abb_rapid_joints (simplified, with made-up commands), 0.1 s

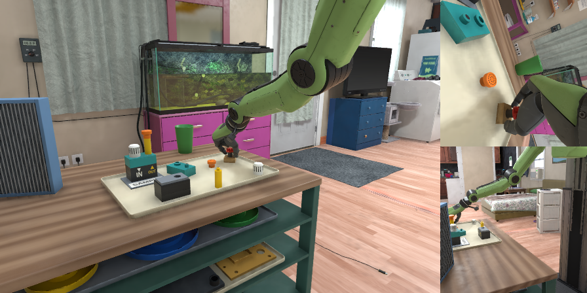R joints 27 20 44 -25 -20, 622 -436 35, 13 -52 -85, 99 15 6, 17, tips 15 24 124, 15 69 125, 6 44 74, -10 40 66. Torso joints 766. Base. Camera -20 213 302, 70 -66 -26, -69 -73 -1
MoveAbsJ [27.4,20.1,43.6,-24.9,-20.2], v10, fine, tool0;
g_MoveTo 16.8;
Set_thumb [15.2,24.3,124.5];
Set_index [15.4,68.6,125.4];
Set_middle [5.9,43.5,74.1];
Set_ring [-10.2,40.2,66.5];
Set_torso [766.1];
Set_base [0.0,0.0,0.0];

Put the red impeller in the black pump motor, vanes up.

MoveAbsJ [27.3,20.1,43.9,-25.2,-20.1], v20, fine, tool0;
g_MoveTo 10.6;
Set_thumb [15.2,29.3,124.5];
Set_index [15.4,63.6,125.4];
Set_middle [5.8,43.7,74.2];
Set_ring [-10.2,40.2,66.6];
